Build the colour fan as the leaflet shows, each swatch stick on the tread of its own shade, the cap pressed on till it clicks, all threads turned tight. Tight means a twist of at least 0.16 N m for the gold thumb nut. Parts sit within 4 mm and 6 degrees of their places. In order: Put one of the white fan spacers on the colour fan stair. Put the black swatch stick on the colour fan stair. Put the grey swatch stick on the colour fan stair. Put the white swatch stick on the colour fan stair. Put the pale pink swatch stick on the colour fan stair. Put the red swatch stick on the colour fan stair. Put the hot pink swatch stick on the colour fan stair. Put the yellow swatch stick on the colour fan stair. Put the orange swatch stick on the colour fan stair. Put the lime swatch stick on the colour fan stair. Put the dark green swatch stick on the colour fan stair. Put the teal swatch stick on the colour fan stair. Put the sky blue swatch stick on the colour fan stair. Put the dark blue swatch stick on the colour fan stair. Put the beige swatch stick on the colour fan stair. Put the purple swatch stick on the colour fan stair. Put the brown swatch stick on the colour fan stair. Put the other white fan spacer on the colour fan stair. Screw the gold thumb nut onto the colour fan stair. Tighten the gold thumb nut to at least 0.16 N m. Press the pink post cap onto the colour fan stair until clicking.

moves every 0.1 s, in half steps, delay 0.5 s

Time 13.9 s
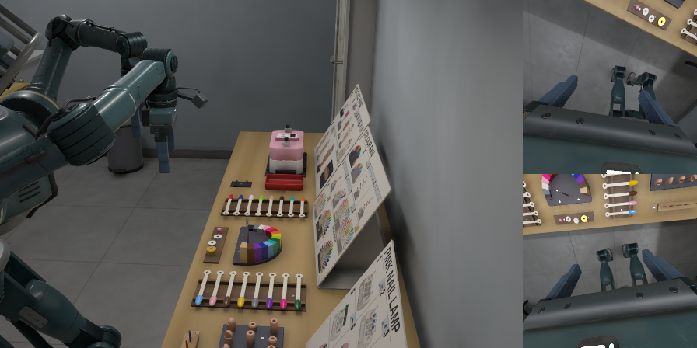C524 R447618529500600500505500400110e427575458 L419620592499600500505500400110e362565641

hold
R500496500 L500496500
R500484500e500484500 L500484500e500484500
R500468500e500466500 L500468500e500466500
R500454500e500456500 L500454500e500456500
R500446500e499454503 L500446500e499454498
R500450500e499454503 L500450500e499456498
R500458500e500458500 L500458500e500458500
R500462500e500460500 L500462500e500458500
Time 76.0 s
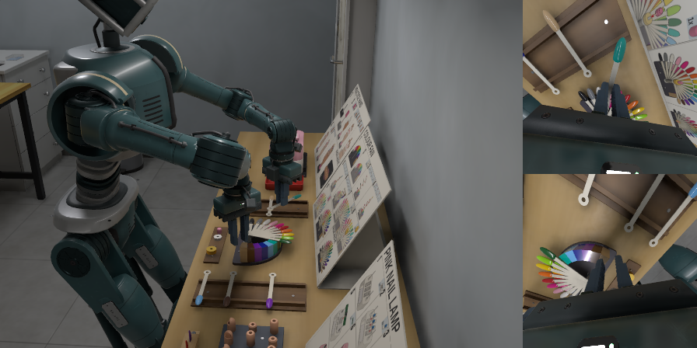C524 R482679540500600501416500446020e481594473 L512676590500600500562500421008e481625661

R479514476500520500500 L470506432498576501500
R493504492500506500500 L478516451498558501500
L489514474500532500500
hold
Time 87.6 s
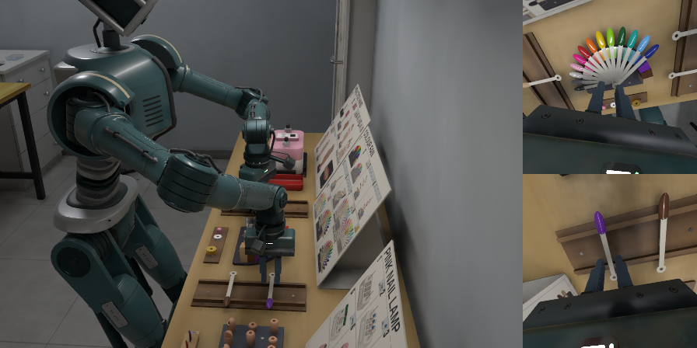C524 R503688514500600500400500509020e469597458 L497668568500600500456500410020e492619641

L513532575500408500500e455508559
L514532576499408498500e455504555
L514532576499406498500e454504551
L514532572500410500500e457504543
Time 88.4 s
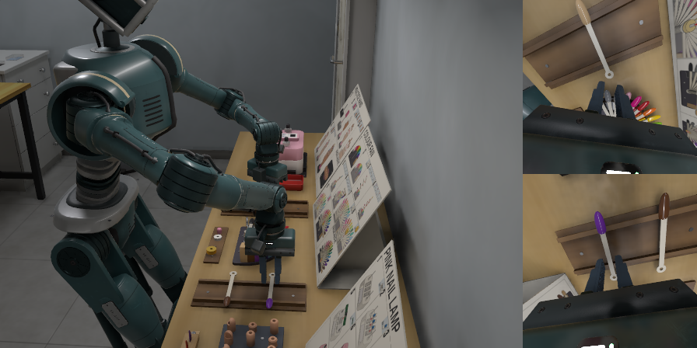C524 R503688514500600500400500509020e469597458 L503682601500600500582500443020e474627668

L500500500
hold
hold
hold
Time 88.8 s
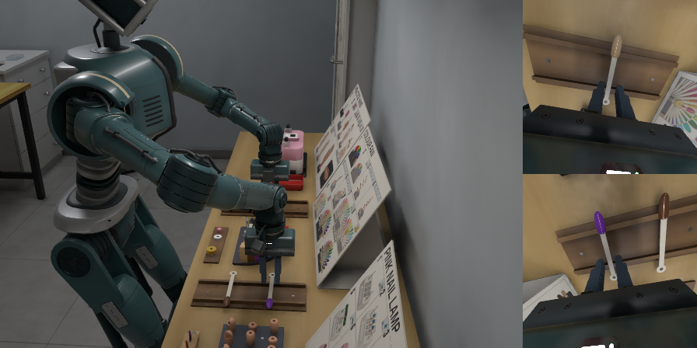C524 R503688514500600500400500509020e469597458 L505687613500600500599500490020e466627676

L499500498
hold
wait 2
R502514499 L497514499
R504524498 L497526499
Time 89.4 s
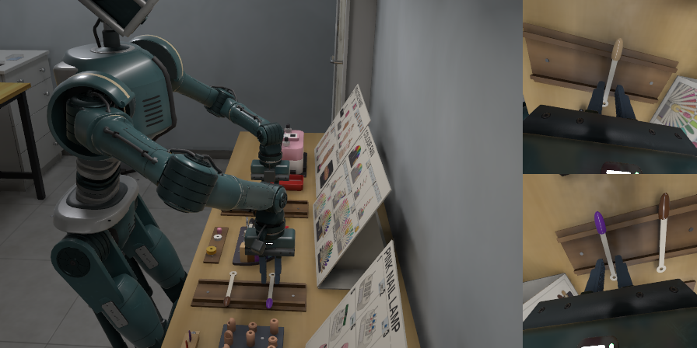C524 R503688514500600500400500509020e469597458 L506687613500600500600500491020e466627677

R501520497 L498520501
R500510500 L500508500
L500504500
hold
L500500500
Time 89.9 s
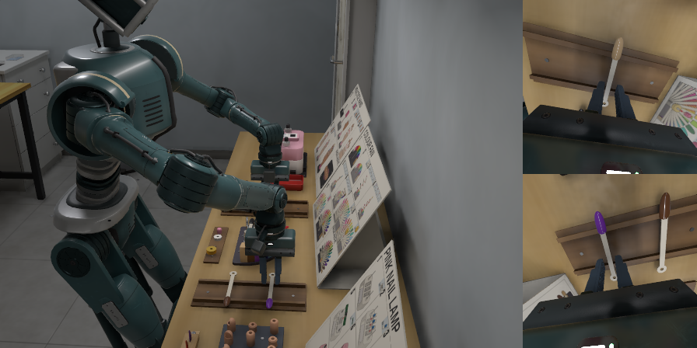C524 R503689514500600500400500509020e469598458 L505688613500600500600500491020e466628676

R500500500500500500480 L500498500500500500480
hold
L500500500
hold
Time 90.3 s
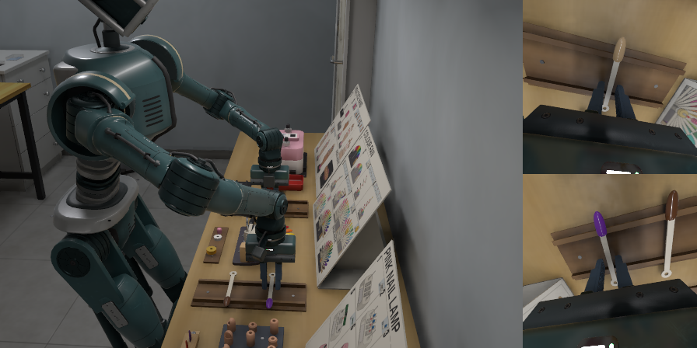C524 R503692514500600500400500509020e469599459 L505691613500600500600500491020e465629676

hold
hold
hold
hold
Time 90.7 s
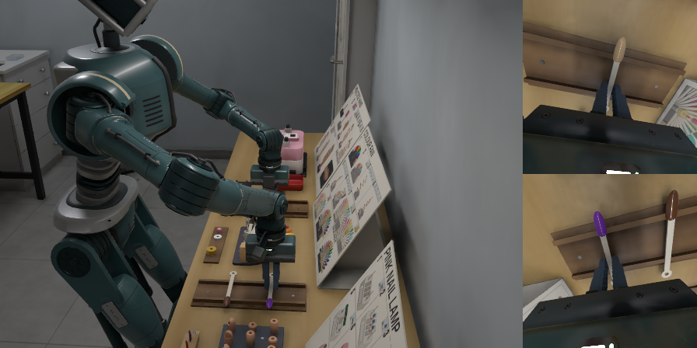C524 R503692514500600500400500509009e469599459 L505691613500600500600500491009e465629676

R500470500 L500476500500510500500
R498440505500498500500e499462492 L500452500500524500500
R491426532500490500500e510458504 L498452501502554499500
R482430563500480500500 L496464500500580500500
R475446592500472500500 L494472500501592502500
R471462609500468500500 L494474500501594502500
R469472616500466500500 L496474502500596500500
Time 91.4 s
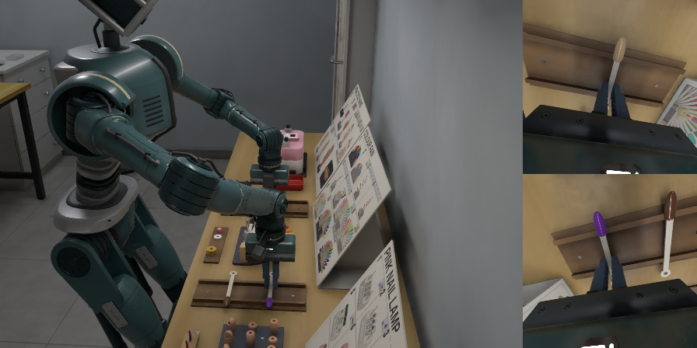C524 R503690514500600500400500509008e469598458 L505689613500600500599500488008e465628676

R468478612500468500500 L496474502500596500500e511470511
R473494593500474500500 L494474500501594502500
R480510568501480502500 L496474500501594502500
R491510536501488502500 L496474500501596502500
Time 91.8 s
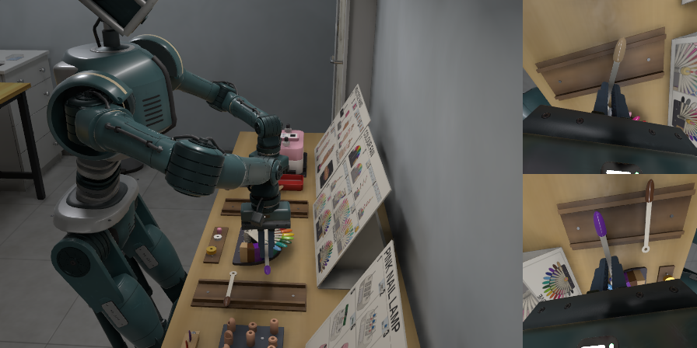C524 R500675526500600500400500495008e473591462 L504680613500600500579500439008e468623678

R496504512 L496476500501592502500
L496478500500576500500
L498484501500558500500
L498492501500532500500
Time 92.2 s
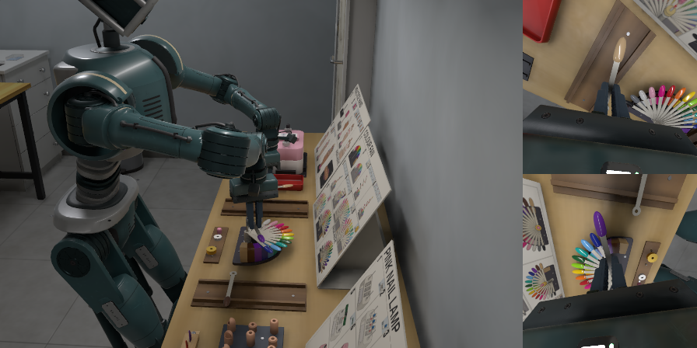C524 R493671549500600499404500472008e484592479 L503675613500600500520500402008e470617680

L500498500500510500500
hold
hold
R502502499 L500500500
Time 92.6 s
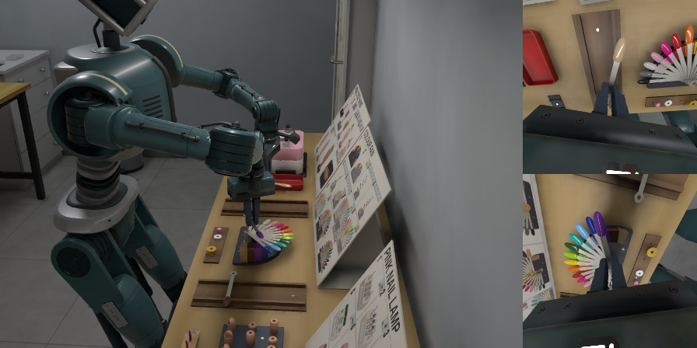C524 R492672554500600500406500467008e486593483 L502669613500600500455500411008e471613681

R504504498
R502510499
R500514500
R500524500
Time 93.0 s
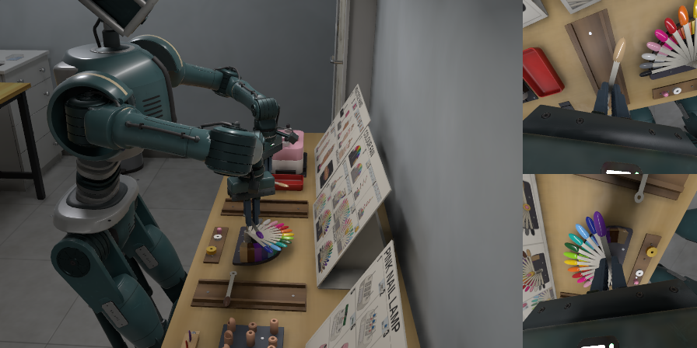C524 R492672554500600500406500467008e486593483 L502668613500600500443500418008e471612681

R499532498
R499536498e500514506
R500534500
R500524500
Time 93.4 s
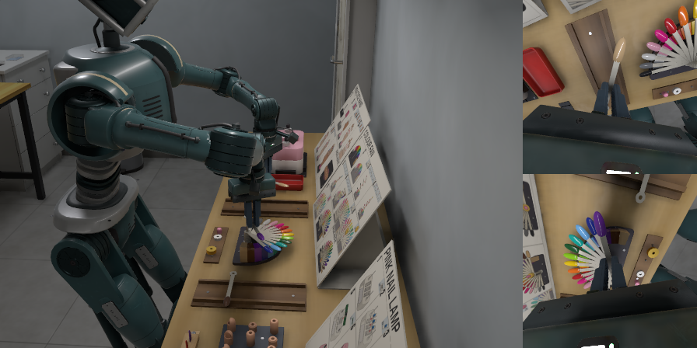C524 R492674554500600500405500467008e486594483 L502668613500600500443500418008e471612681

R500516500500500500510
R502504499499500498509
hold
R500500500500500500500
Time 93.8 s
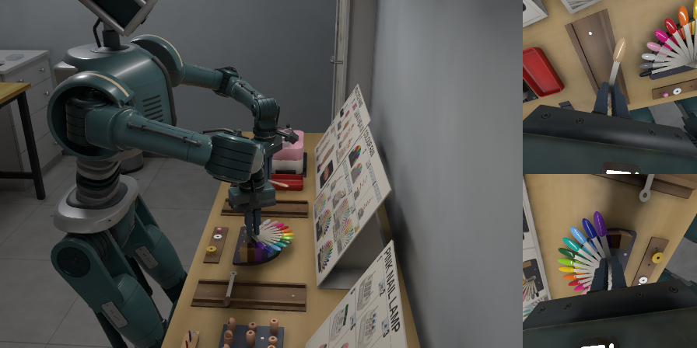C524 R492680554500600500406500467008e486597484 L502668613500600500443500418008e471612681

hold
hold
R494476485500504500500
R488458464500512500503
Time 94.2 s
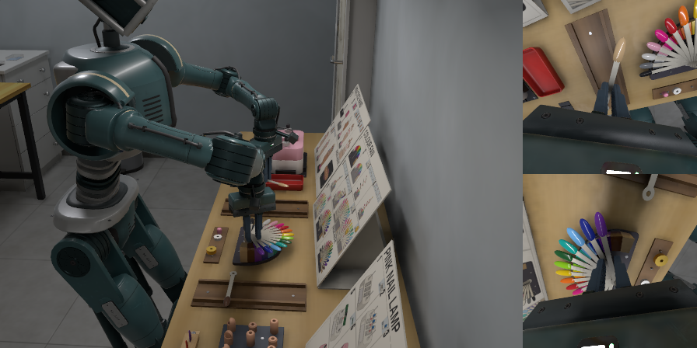C524 R492683554500600500406500467017e486598485 L502668613500600500443500418008e471612681

R474474426500524500500
R463502392500534500500
R457528379500538500500
R459544383500538500500e425510410
R465546404500530500500
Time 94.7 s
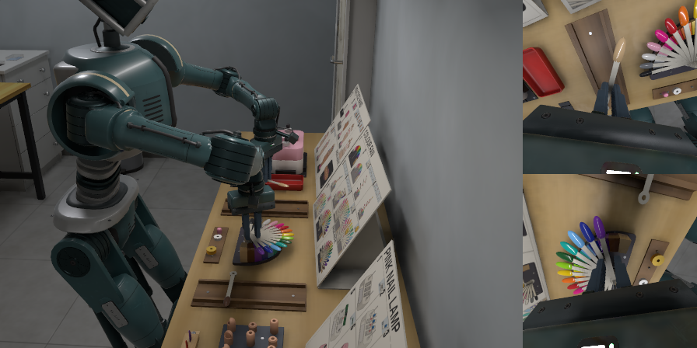C524 R492680551500600500405500469017e485597484 L502668613500600500443500418008e471612681

R473538427500522500500
R486520460498512501500
R497506486
hold
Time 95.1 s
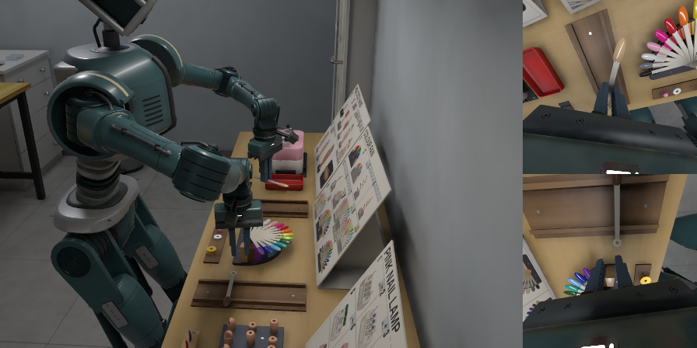C524 R484682529500600500400500494020e474595464 L502668613500600500443500418008e471612681

R500500500500500500500
R501502502
R501512502
R503522501
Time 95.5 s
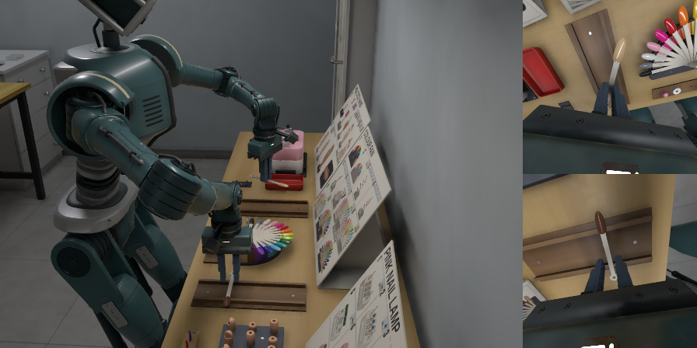C524 R479688516500600500400500508020e462597452 L502668613500600500443500418008e471612682

R502520499
R500510500
hold
hold
R500500500500500500480
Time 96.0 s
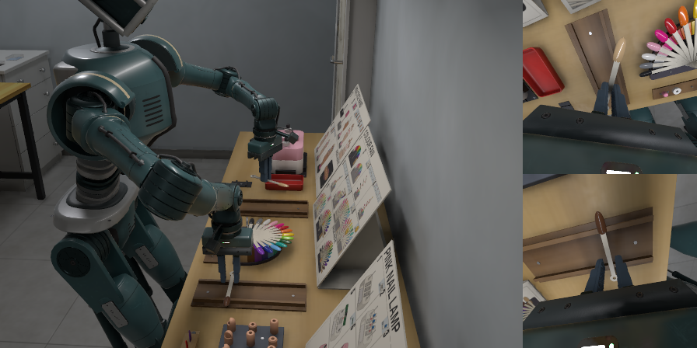C524 R479689516500600500400500509020e463598452 L502668613500600500443500418008e471612681

hold
hold
hold
hold
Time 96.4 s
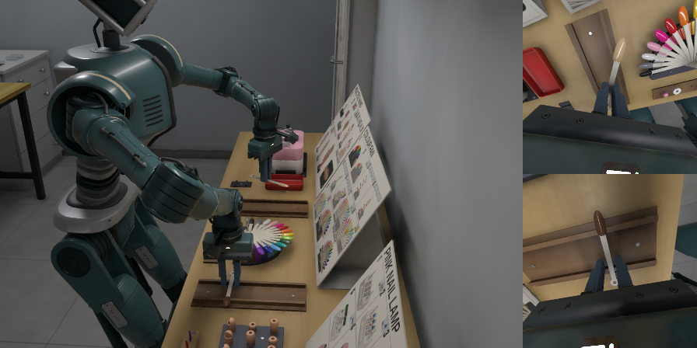C524 R479692516500600500400500508020e463599453 L502668613500600500443500418008e471612681

hold
R502476504
R505452513500498500500
R512440540500494500500e528474521
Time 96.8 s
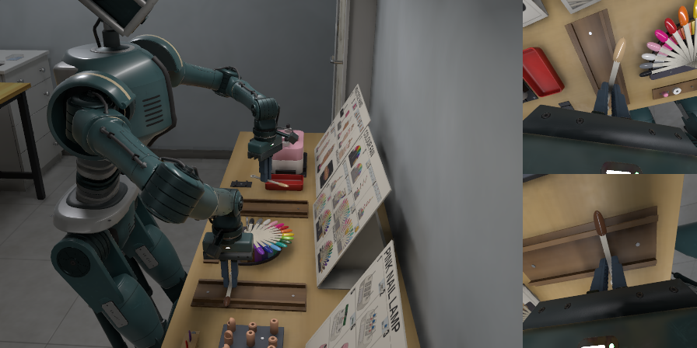C524 R479692516500600500400500508008e463599453 L502668613500600500443500418008e471612681

R520438572500488500500e552476544
R524442592500486500500e567476564
R526452595501486502500
R527460599501484502500
R526470597500484500500
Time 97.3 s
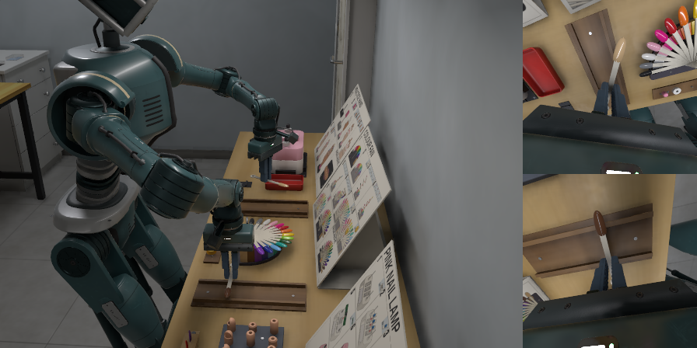C524 R480685518500600500400500507008e463597453 L502668613500600500443500418008e471612681

R522490580500486500500
R517508558502490499500
R508510531
hold
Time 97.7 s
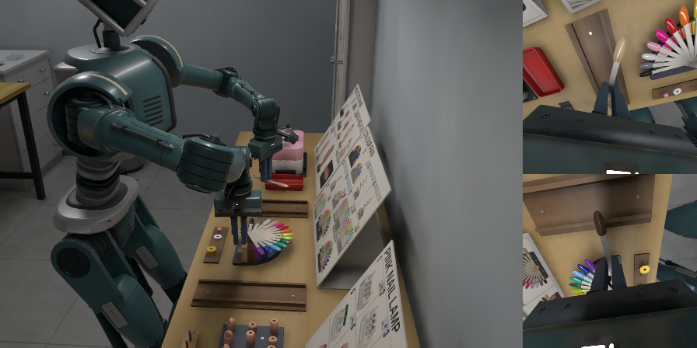C524 R485674535500600500400500498008e476592465 L502668613500600500443500418008e471612681

hold
hold
hold
R500504500
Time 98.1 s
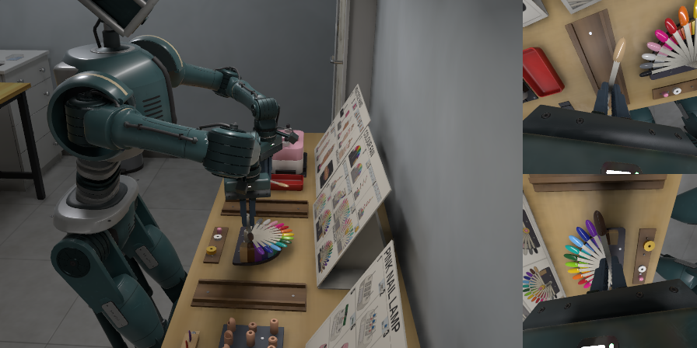C524 R490672553500600500401500488008e485593481 L502668613500600500443500418008e471612681

R502508499
R502512499
R500516500
R500536500
R499554498
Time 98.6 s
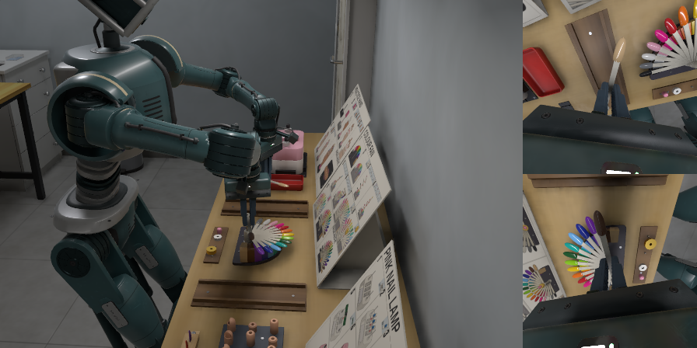C524 R490672553500600500401500488008e485594482 L502668613500600500443500418008e471612682

R499540498
R500518500500500500510
R500504500500500500509
hold
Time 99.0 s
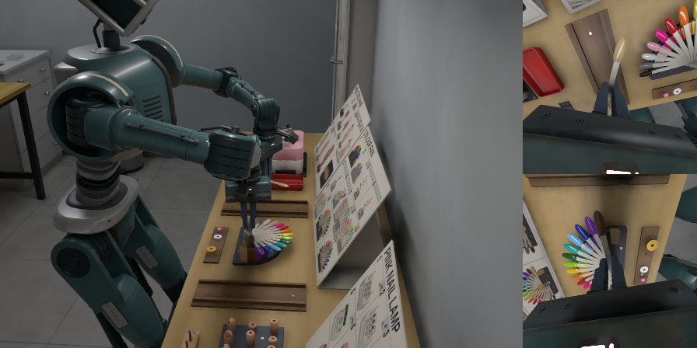C524 R490675553500600500401500488008e485595483 L502668613500600500443500418008e471612682

hold
R500500500
hold
hold
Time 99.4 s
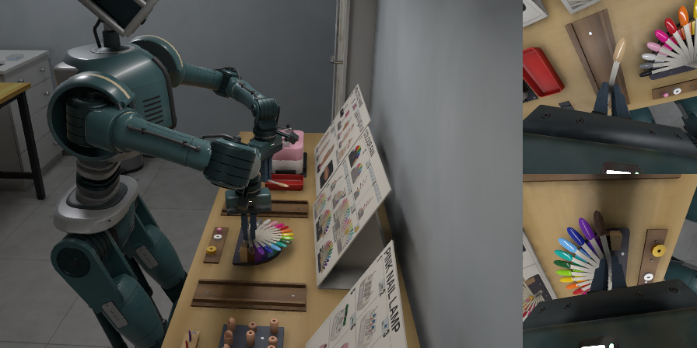C524 R490683553500600500401500488010e485600484 L502668613500600500443500418008e471612682

R497478493500496500500 L494500474500514500500
R489460479500492500514 L487500447500528500500
R476472445500480500500e482466449 L480498419502540499500e548512444
R460496413500466500500 L477498401500548500500
R455508395498460501500 L475498391500552500500
R453512394498458501500 L475498389500554500500
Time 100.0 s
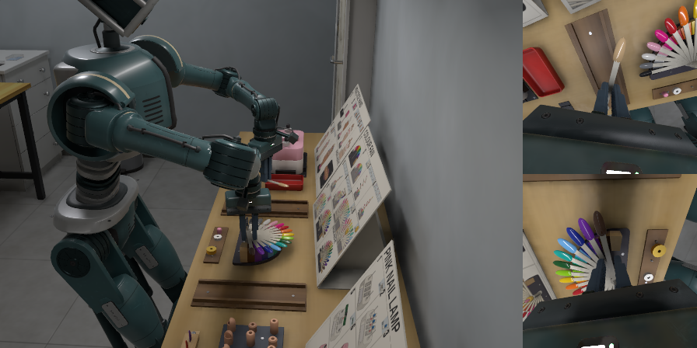C524 R490683553500600500401500488017e485600484 L502668613500600500443500418008e471612682

R453512396498458501500 L473498390500554500500
R455510400498462501500 L473500390500554500500
R462508416498468501500e420498431 L475502391500554500500
R471508438500476500500 L476506398498552501500
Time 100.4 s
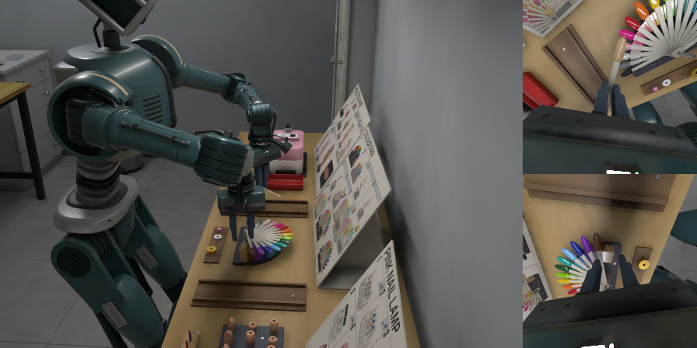C524 R486677545500600500403500476031e481594472 L499668600500600500425500434008e481615670

R484504466498488501500 L480514418497542499500
R495500489498496501500 L487520441499530498500
L494514470498516501500
L498504490498504501500
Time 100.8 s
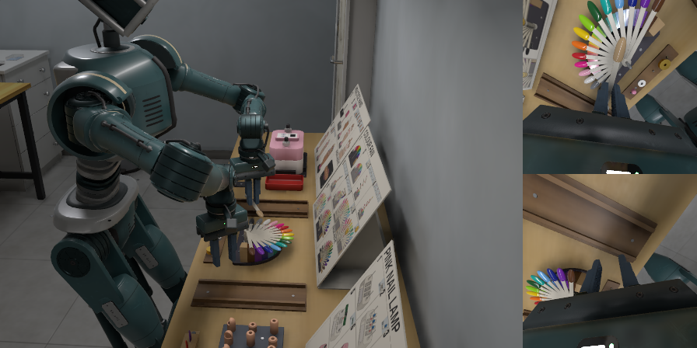C524 R475680519500600500417500445031e465591453 L492668573500600501403500474008e491619647

hold
hold
L501502502
L502504504
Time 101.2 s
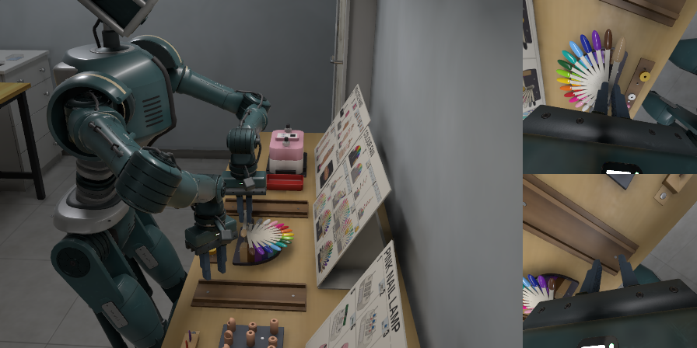C524 R471680511500600500423500436031e455591446 L488671554500600501400500506008e494620629

L501508502
L500516500
L500536500
L500550500
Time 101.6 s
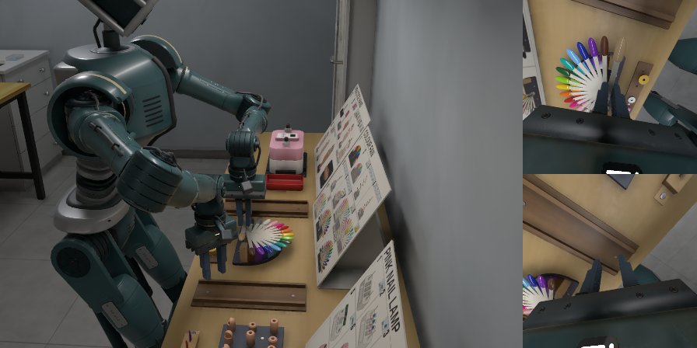C524 R471681511500600500423500436031e455591446 L488671553500600500400500508008e494620628

L501538502
L500516500500500500510
L500504500500500500509
hold
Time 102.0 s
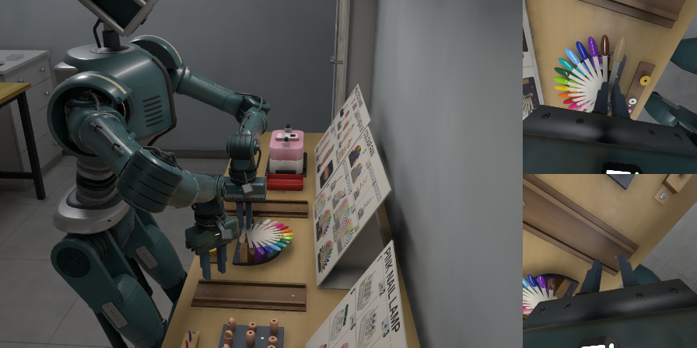C524 R471681511500600500423500436031e456591446 L488674553500600500400500508008e493621628

hold
hold
hold
L500470500
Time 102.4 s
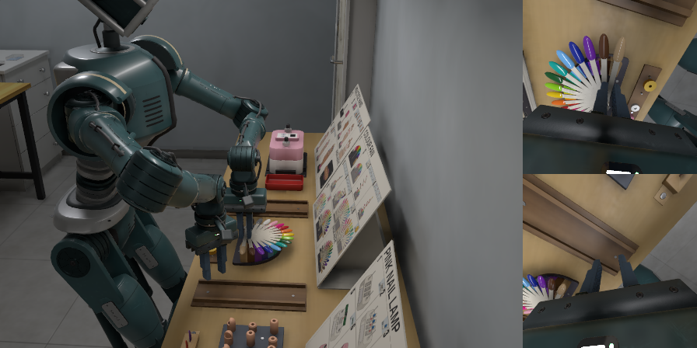C524 R471681511500600500423500436031e456591446 L488681553500600500400500508014e492624628

L500442504500494500506e514470503
L496436528500468500500
L494450554500436500500
L493472572500414500500
R500500504 L492494581500404500500
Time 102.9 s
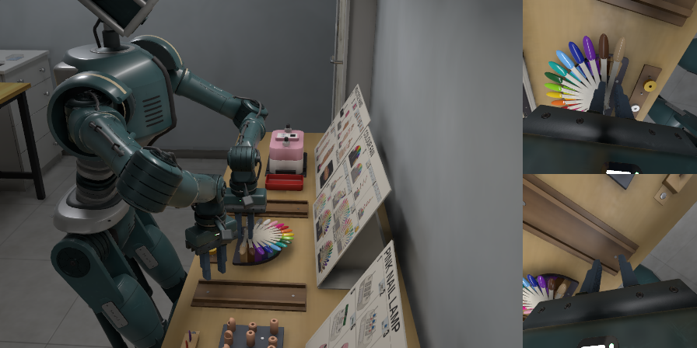C524 R471681511500600500423500436031e456591446 L488680554500600500400500508017e492624628

R500502526 L493508583500400500500
R498506553 L493514583501400502500
R496508581 L491518585501400502500
R496510601 L491520585500400500500
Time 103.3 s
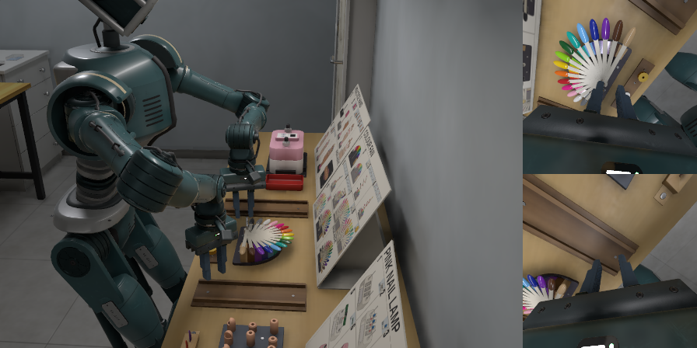C524 R471681511500600500423500436031e456591446 L487668561500600500403500475023e493620634

R496510612 L491522584500400500500e442508582
R494510613502500499500 L493520583500402500500e442500580
R494510613 L493520583500400500500e436496578
R494510613 L493520583500400500500e431490573
